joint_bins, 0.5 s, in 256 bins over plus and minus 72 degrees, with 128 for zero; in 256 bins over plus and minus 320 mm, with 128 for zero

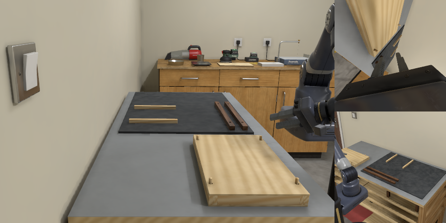R joints -76 58 70 -59 94 4, 358 399 116, 74 -57 -37, 61 33 72, 34. Torso joints 514. Base. Camera 723 1339 409, -2 -96 -27, -100 2 1

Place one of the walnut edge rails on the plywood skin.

154 99 162 160 101 76 80 128 128 128 128
